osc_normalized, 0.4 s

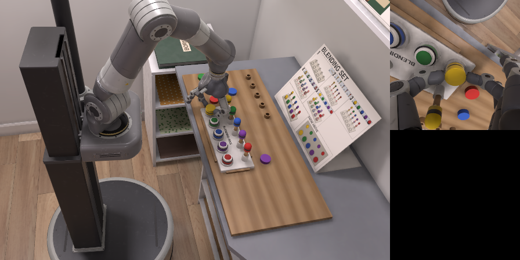R 438 126 53, -2 2 -100, -60 80 3, 37, tips 0 -31 157, 30 95 177, 0 30 159, -30 94 176. Base. Camera 179 -943 1098, 13 67 -73, 99 -12 7

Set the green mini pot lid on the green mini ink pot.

[-0.005, 0.026, 0.194, 0.000, 0.000, 0.000, 0.45, 0.000, 0.000, 0.000, 0.000, 0.107, -0.057, 0.000, 0.000, 0.000, 0.000, 0.118, -0.062, 0.000, 0.000, 0.000]
